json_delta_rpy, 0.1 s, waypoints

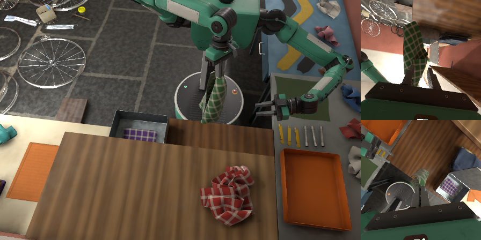R 543 -8 512, 21 8 -97, 72 -68 10, 3. L 548 197 292, 11 -96 -25, 99 11 1, 34. Base. Camera 1162 -67 1277, -46 -7 -88, -13 99 -1

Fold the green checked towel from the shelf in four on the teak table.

{"right": {"position": {"x": -2.0, "y": 1.6, "z": 0.1}, "rotation": {"roll": -0.4, "pitch": 0.7, "yaw": -11.9}, "grip": 0.05}, "left": {"position": {"x": 0.8, "y": -10.4, "z": 3.4}, "rotation": {"roll": -0.5, "pitch": 0.0, "yaw": 1.7}}}
